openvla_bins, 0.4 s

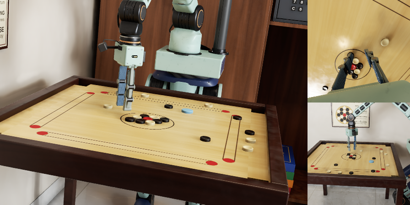R -94 -4 1486, -11 96 25, -42 -27 86, 46. Base. Camera 428, 11 -96 -25

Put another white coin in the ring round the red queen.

100 111 169 132 81 115 85 128 128 128
